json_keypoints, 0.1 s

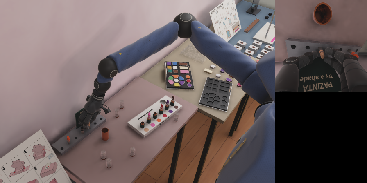R 859 58 58, 22 21 -95, -3 98 21, 21, tips 0 -22 176, 15 21 178, -15 21 178. Camera 105 819 1211, 39 -64 -66, -83 -56 4
{"arm": {"points": [831.6, 33.4, 171.7, 859.2, 38.4, 53.3, 858.1, 78.5, 61.8], "thumb": [0.0, -22.4, 176.3], "index": [15.2, 21.3, 177.8], "middle": [-15.2, 21.0, 177.9]}}

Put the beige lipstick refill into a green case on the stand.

{"arm": {"points": [831.6, 33.4, 171.8, 859.0, 42.6, 54.2, 858.1, 74.4, 61.0], "thumb": [0.0, -18.5, 176.3], "index": [15.2, 17.3, 177.8], "middle": [-15.2, 16.0, 177.9]}}
